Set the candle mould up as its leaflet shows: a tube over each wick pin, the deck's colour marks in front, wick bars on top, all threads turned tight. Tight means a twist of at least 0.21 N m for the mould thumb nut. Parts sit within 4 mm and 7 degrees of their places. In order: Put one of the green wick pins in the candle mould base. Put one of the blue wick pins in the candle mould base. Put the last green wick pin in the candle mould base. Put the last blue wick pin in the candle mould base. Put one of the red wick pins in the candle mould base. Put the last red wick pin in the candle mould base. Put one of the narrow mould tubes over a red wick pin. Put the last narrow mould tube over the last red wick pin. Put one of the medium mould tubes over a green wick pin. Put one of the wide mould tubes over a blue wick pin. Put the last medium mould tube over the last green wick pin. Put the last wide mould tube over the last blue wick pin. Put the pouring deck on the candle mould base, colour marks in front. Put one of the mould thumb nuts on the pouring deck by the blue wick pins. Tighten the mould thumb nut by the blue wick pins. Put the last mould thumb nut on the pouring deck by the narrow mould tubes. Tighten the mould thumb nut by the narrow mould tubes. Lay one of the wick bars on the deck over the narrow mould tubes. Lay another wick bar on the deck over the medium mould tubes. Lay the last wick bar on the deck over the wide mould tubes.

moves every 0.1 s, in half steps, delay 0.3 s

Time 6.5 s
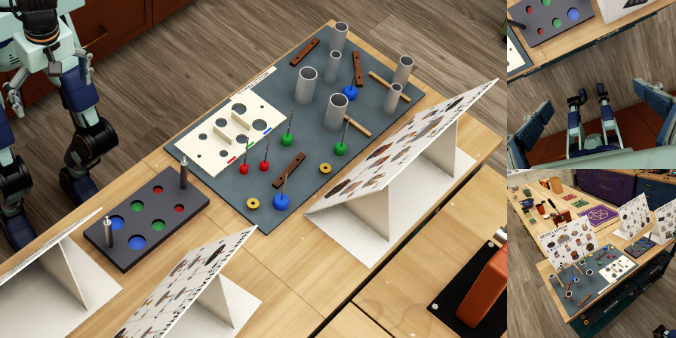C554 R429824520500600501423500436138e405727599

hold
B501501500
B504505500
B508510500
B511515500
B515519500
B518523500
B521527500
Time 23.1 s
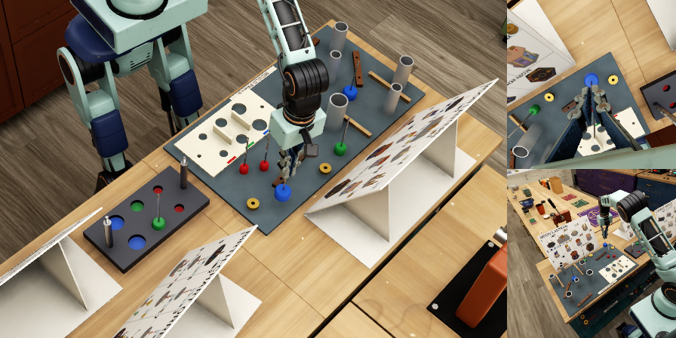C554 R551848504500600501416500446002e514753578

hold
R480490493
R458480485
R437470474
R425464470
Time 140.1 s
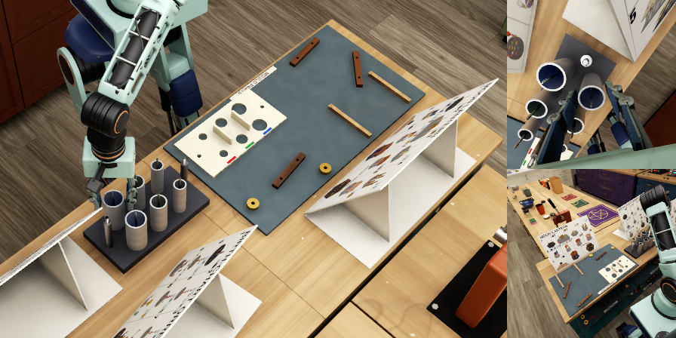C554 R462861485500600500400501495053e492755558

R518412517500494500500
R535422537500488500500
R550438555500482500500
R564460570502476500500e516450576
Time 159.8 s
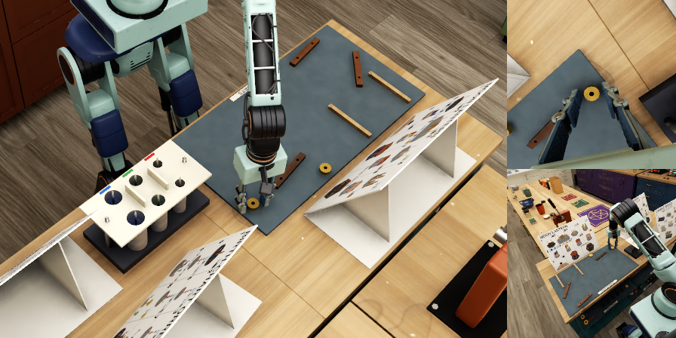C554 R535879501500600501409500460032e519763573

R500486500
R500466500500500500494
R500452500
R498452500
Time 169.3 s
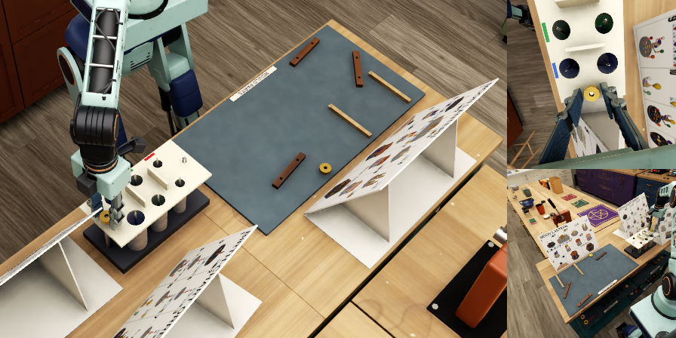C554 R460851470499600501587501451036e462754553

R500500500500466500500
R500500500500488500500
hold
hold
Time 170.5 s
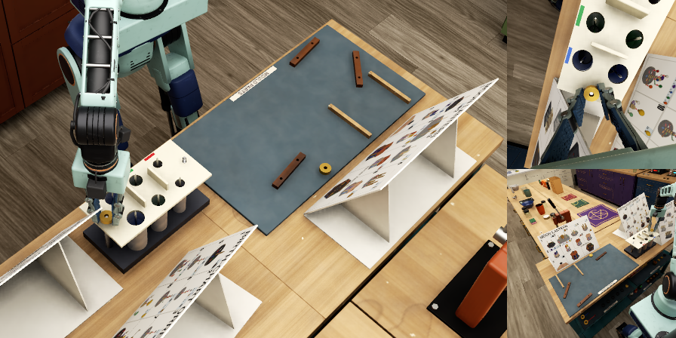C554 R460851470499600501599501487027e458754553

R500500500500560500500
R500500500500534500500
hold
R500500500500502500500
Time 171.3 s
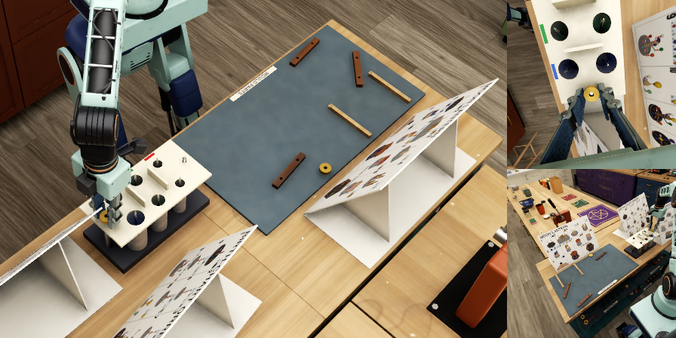C554 R460851470499600501581501441027e461754553

hold
hold
R500500500500490500500
R500500500500464500500
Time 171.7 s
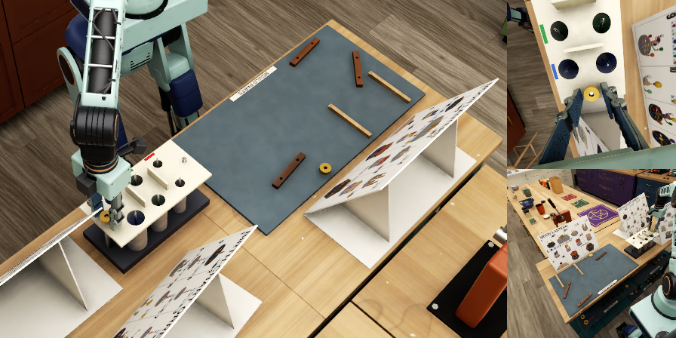C554 R460851470499600501581501441037e461754553

R500500500500442500500
R500500500500432500500
R500500500500440500500
R500500500500468498500
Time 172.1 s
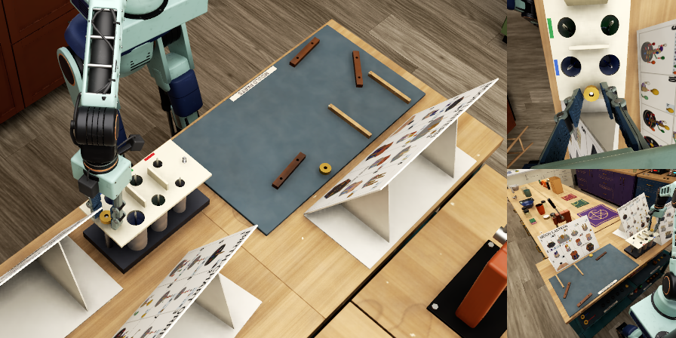C554 R460851470499600501593501462037e459754553

R498500500500490500500
hold
hold
R502498500500502500484
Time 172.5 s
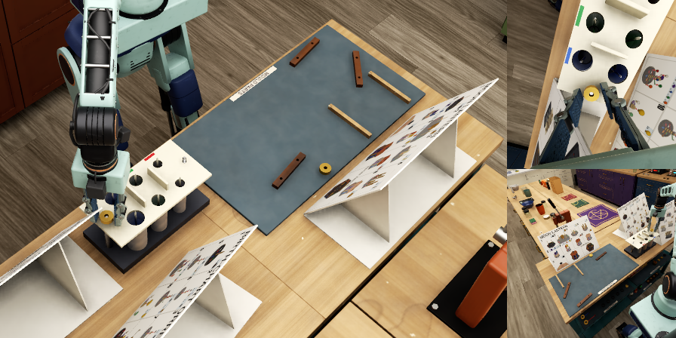C554 R460851470499600501599501490037e457754553

hold
R500500500
hold
hold
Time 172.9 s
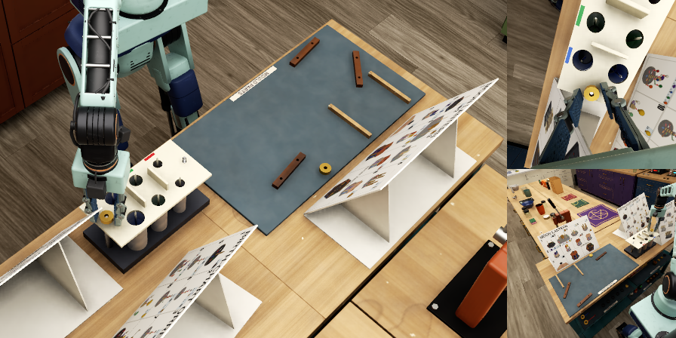C554 R460851470499600501599501489030e457754553

hold
R500500500500508500493
R500500500500534500504
R500500500500558500500
R500500500500566500500
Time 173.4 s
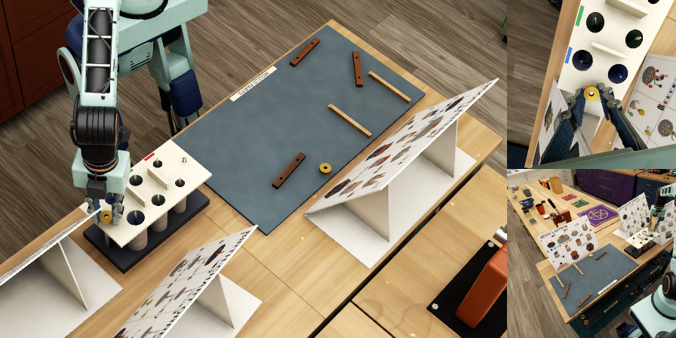C554 R460851470499600501599501488027e457754553

R500500500500560500500
R500500500500534500500
R500500500500510500500
hold
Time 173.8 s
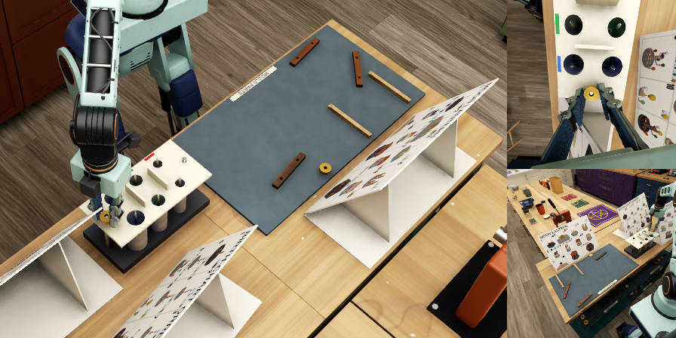C554 R460851470500600501586501449027e460754553

hold
R500500500500500500510
R500500500500500500509
hold
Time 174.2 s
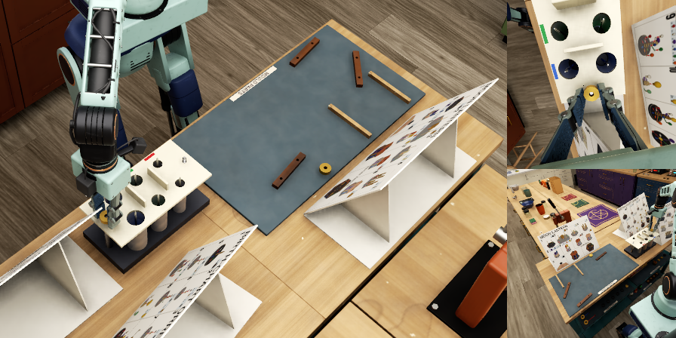C554 R460851470500600501581501441027e460754553

hold
R500500500500492500500
R500500500500466500500
R500500500500442500500
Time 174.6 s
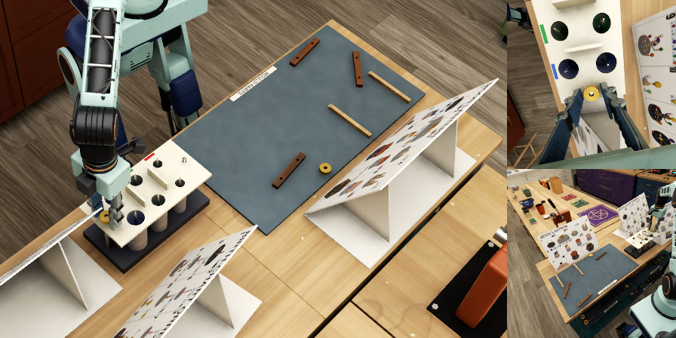C554 R460851470500600501581501441036e460754553

R498500500500432500500
R498500500500438500500
R500500500500466500500
R502500500500490500500
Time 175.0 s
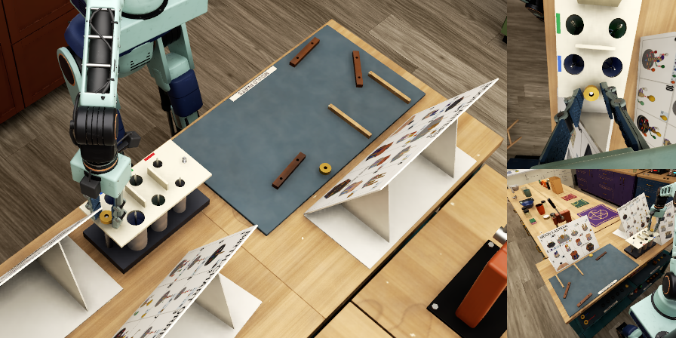C554 R460851470499600501597501474036e458754553

hold
hold
R500500500500500500485
hold
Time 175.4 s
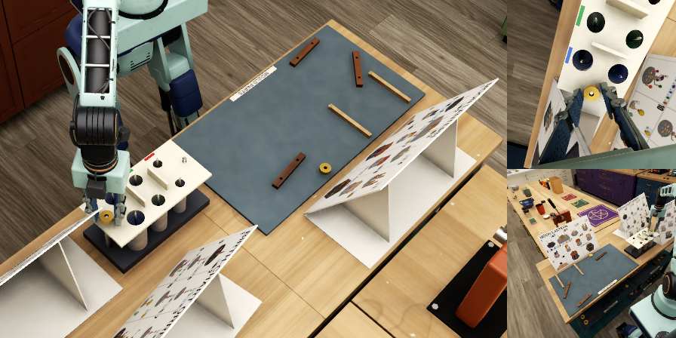C554 R460851470499600501599501490036e457754553

hold
hold
hold
hold
R500500500500510500495
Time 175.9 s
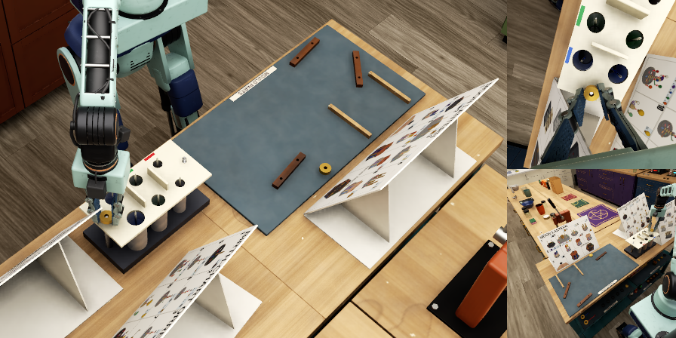C554 R460851470499600501599501490025e457754553

R500500500500536500500
R500500500500558500500
R500500500500568500500
R500500500500560500500
R500500500500534500500
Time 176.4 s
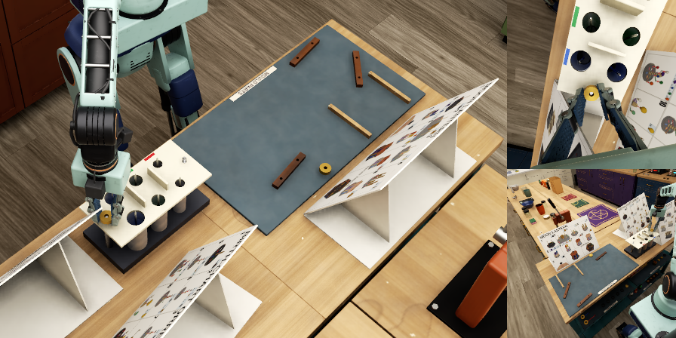C554 R460851470499600501596501472025e458754553

hold
R500500500500502500500
hold
hold
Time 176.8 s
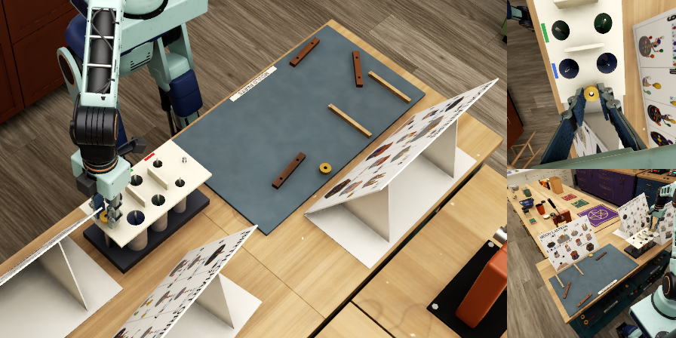C554 R460851470500600501581501441025e460754553

R500500500500500500511
hold
hold
hold
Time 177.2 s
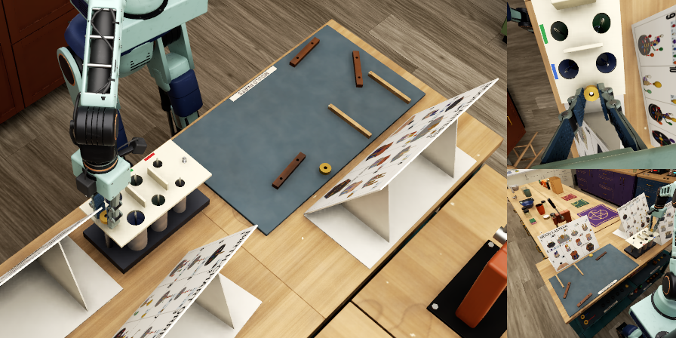C554 R460851470500600501581501441025e460754553

R500500500500490500500
R500500500500464500500
R500500500500442500500
R498500500500434500500
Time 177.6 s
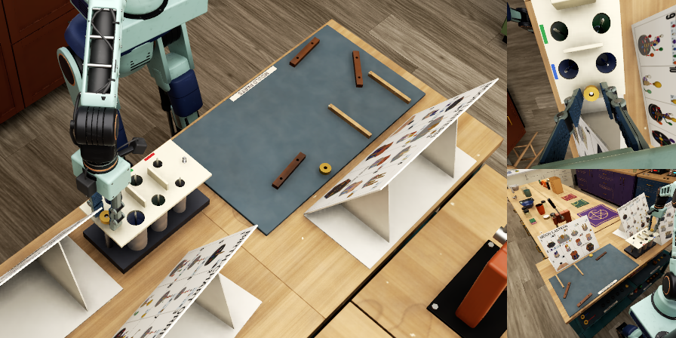C554 R460851470499600501581501442036e460754553

R500500500500440500500
R500500500500466500500
hold
hold
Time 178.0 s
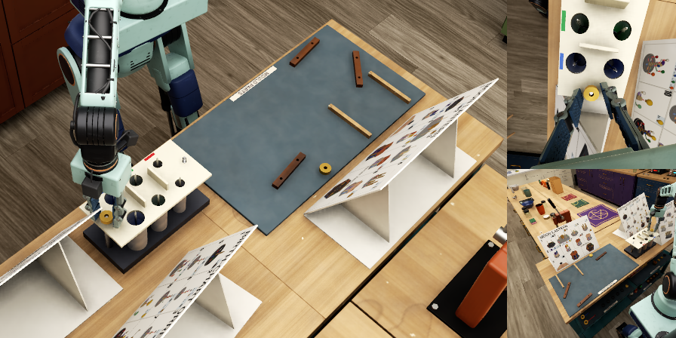C554 R460851470499600501598501480036e456754553

R500500500500502500484
hold
R500500500
hold
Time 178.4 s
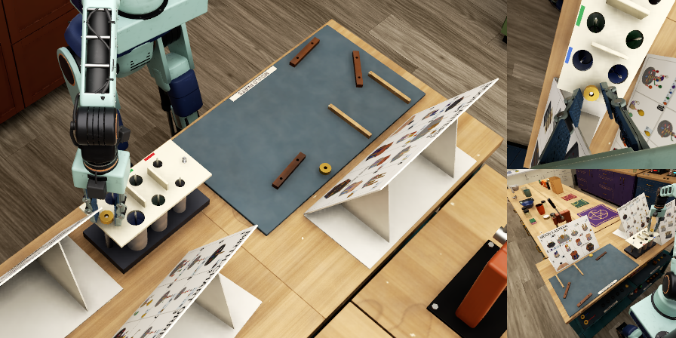C554 R460851470499600501599501490036e456754553

hold
R500500500500520500500
R500500500500548500500
R500500500500564500500
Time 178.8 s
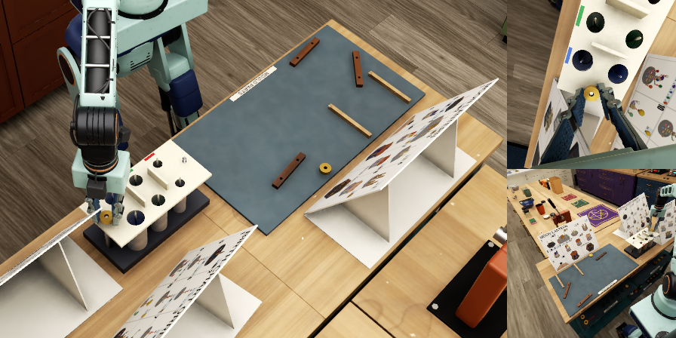C554 R460851470499600501599501489027e456754553

R500500500500568500500
R500500500500548500500
R500500500500522500500
hold
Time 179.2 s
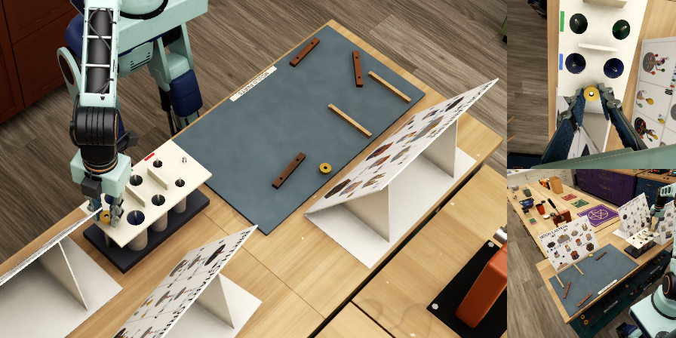C554 R460851470500600501589501455027e459754553

hold
R500500500500498500510
R500500500500500500509
hold
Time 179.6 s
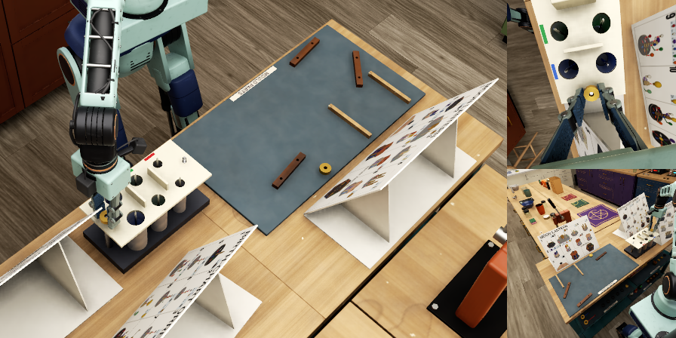C554 R460851470500600501581501441027e459754553

hold
R500500500500490500500
R500500500500464500500
R500500500500442500500
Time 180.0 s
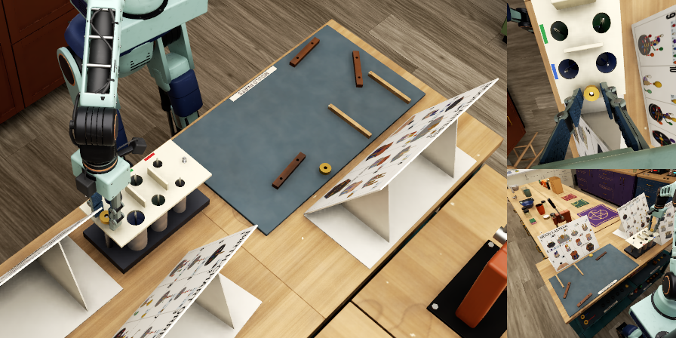C554 R460851470500600501581501441036e459754553

R500500500500432500500
R498500500500440500500
R500500500500466500500
hold
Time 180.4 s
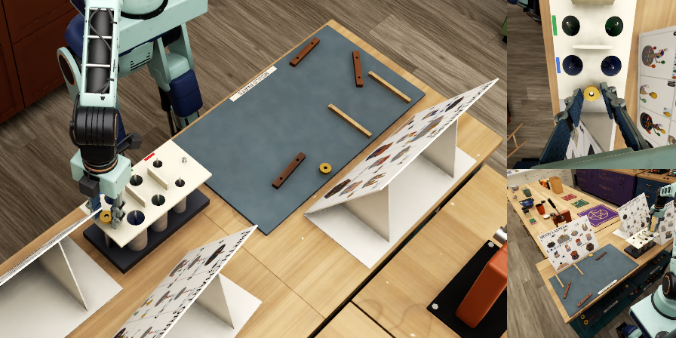C554 R460851470500600501595501468036e457754553

hold
R500500500500502500485
hold
hold
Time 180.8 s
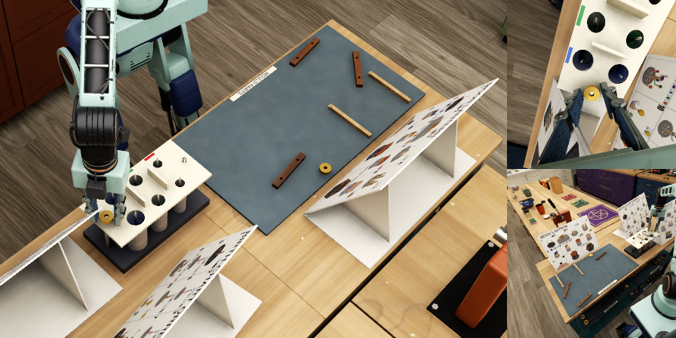C554 R460851470499600501599501490036e456754553

hold
hold
R500500500500520500493
R500500500500548500504e518496503
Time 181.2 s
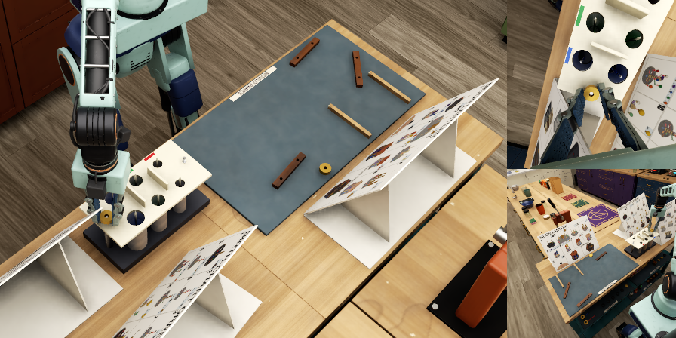C554 R460851470499600501599501489027e456754553

R500500500500566500500
R500500500500568500500
R500500500500548500500
R500500500500520500500
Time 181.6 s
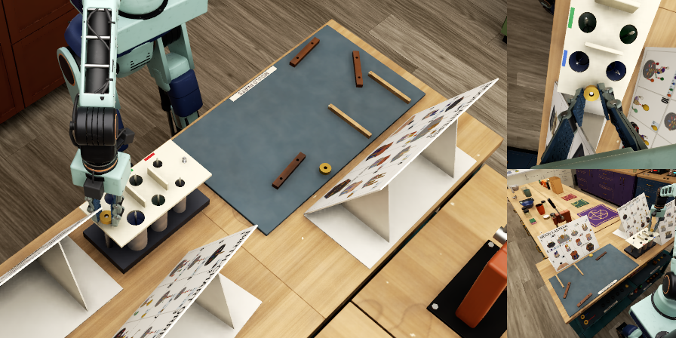C554 R460851470500600501594501467027e458754553

hold
hold
R500500500500500500510
R500500500500500500509
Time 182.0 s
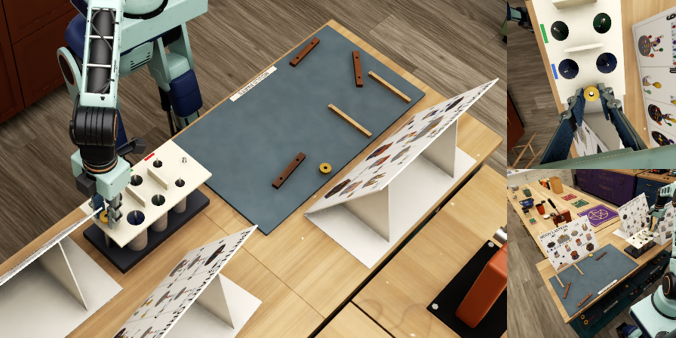C554 R460851470500600501581501441027e460754553

hold
hold
R500500500500490500500
R500500500500466500500
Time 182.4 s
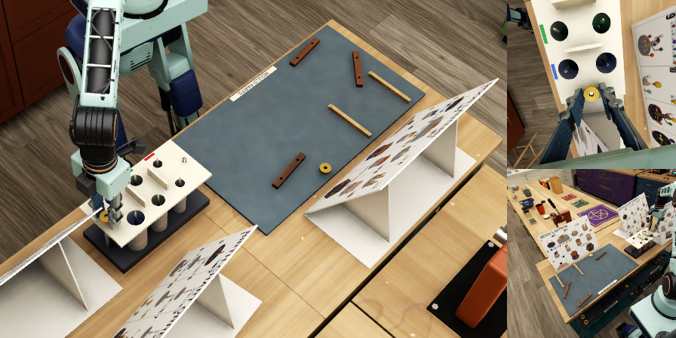C554 R460851470500600501581501441036e460754553

R498500500500442500500
R500500500500432500500
R500500500500440500500
R500498500500466500500
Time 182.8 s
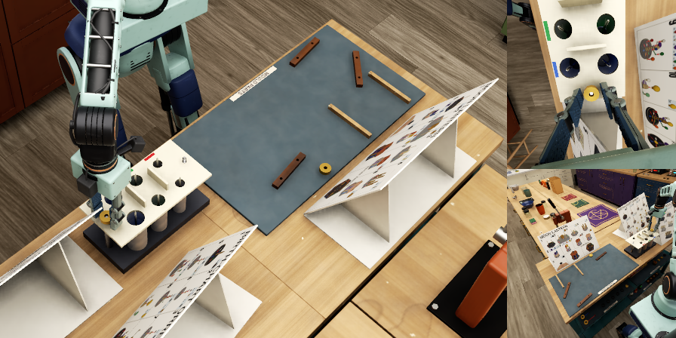C554 R460851470500600501590501456036e458754553

hold
R500500500
hold
R500500500500500500485
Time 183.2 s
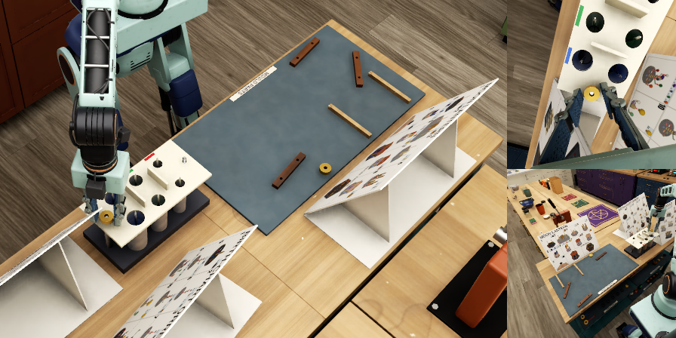C554 R460851470500600501599501490036e456754552

hold
hold
hold
R500500500500510500500
R500500500500536500495
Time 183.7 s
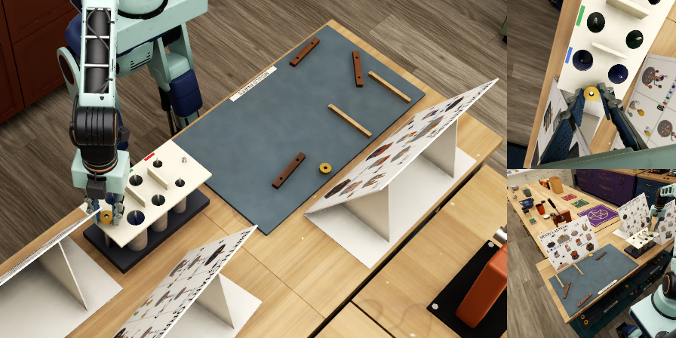C554 R460851470500600501599501490026e456754552

R500500500500558500500
R500500500500568500500
R500500500500560500500
R500500500500534500500
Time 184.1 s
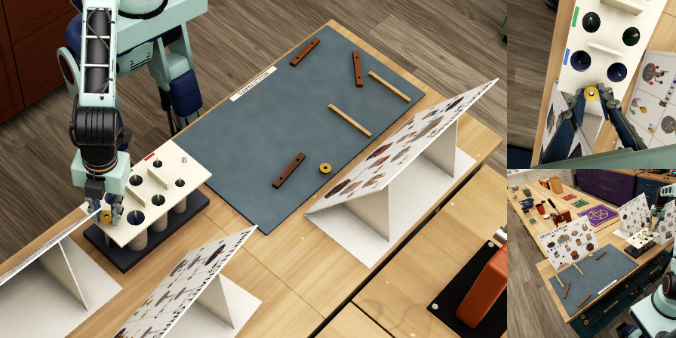C554 R460851470500600501596501472025e458754553

hold
hold
R500500500500500500511
hold
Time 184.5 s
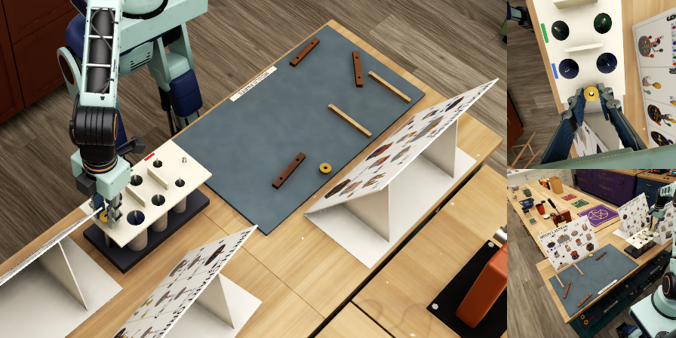C554 R460851470500600501581501441025e459754553

hold
hold
hold
R500500500500480500500
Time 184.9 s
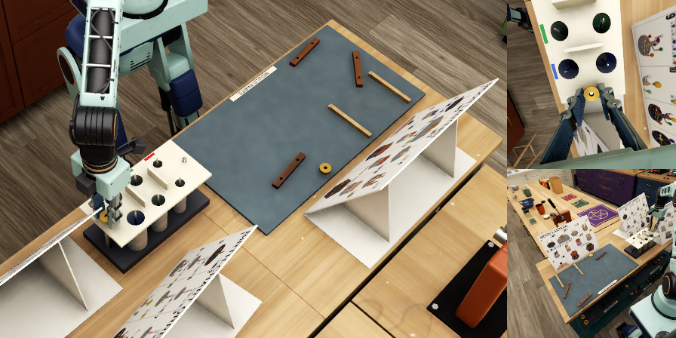C554 R460851470500600501581501441036e459754553

R500500500500450500500
R500500500500434500500
R500500500500432500500
R500500500500452500500
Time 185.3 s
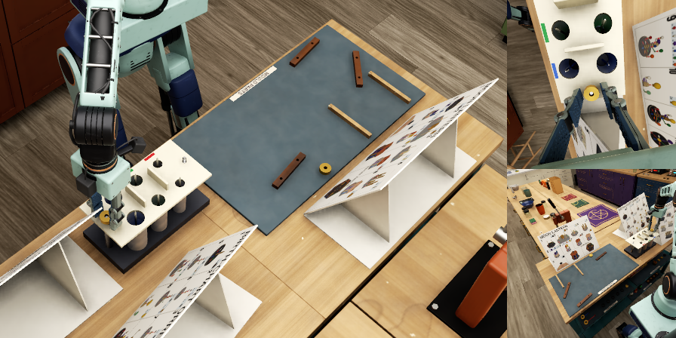C554 R460851470500600501587501451036e458754553

R500500500500480500500
hold
hold
R500500500500502500484
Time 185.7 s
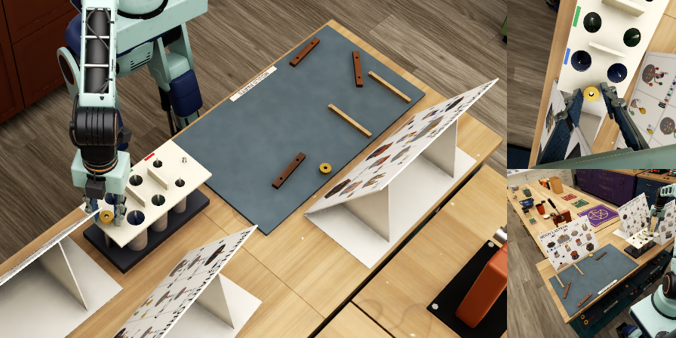C554 R460851470500600501599501489036e456754552

hold
hold
hold
hold
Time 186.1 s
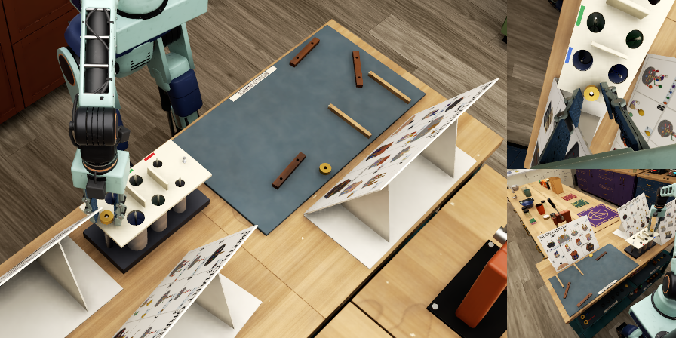C554 R460851470499600501599501489033e456754552

R500500500500500500493
R500500500500508500504
R500500500500534500500
R500500500500558500500
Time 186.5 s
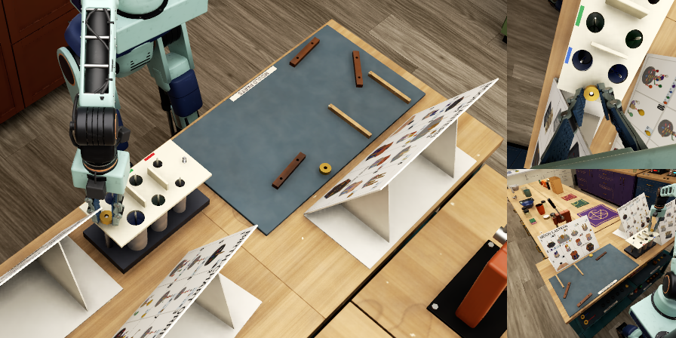C554 R460851470499600501599501489027e456754552

R500500500500568500500e522496503
R500500500500562500500
R500500500500534500500
hold
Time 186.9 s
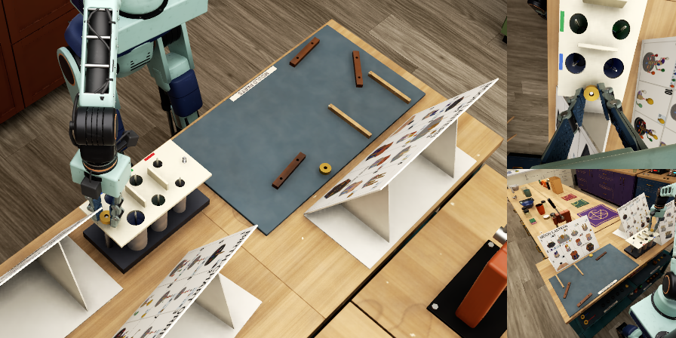C554 R460851470500600501589500454027e458754553

hold
R500500500500500502510
R500500500500500500509
hold
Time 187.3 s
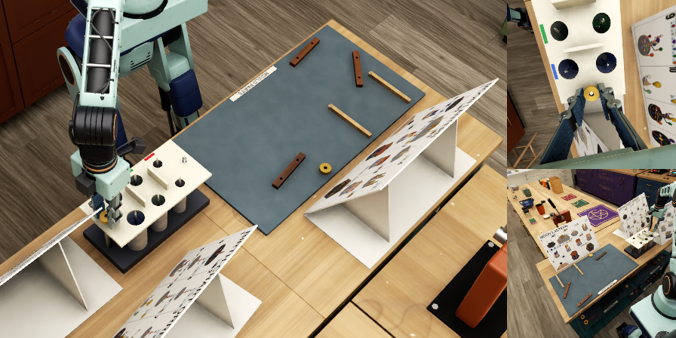C554 R460851470500600501581500441027e460754553

hold
R500500500500498500500
R500500500500478502500
R500500500500452500500
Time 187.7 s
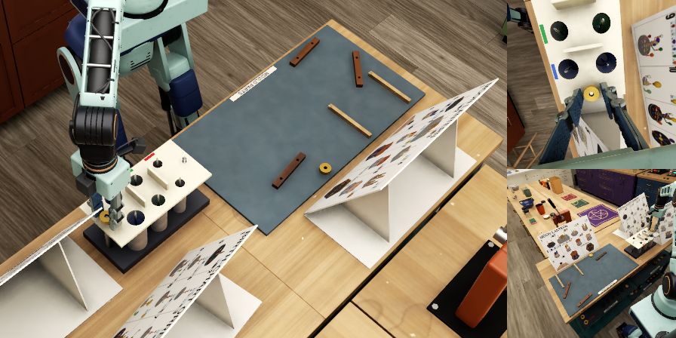C554 R460851470500600501581500441036e460754553

R500500500500436500500
R498500500500432500500
R500500500500452500500
R500500500500480500500
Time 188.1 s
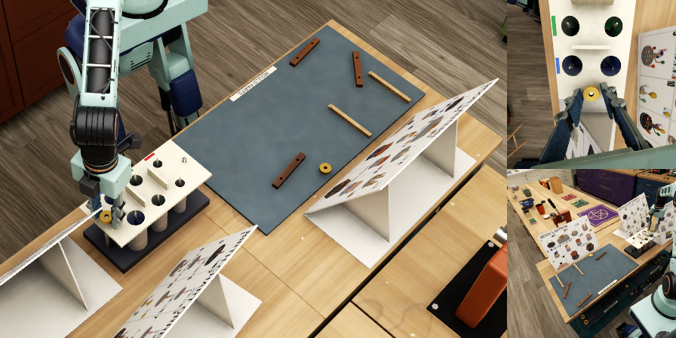C554 R460851470499600501595501468036e458754553

hold
hold
R500500500500500500485
hold
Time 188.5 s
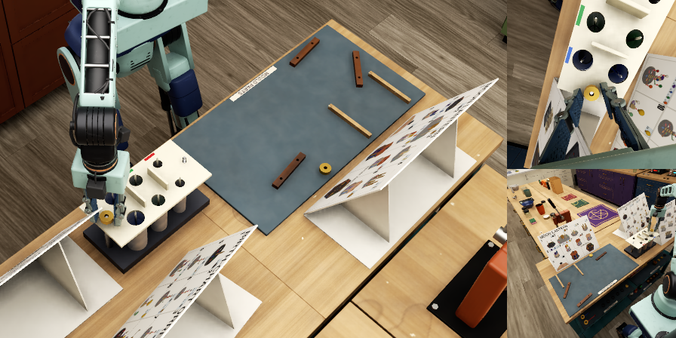C554 R460851470499600501599501490036e456754552

hold
hold
R500500500500510500500
R500500500500536500493
R500500500500558500504
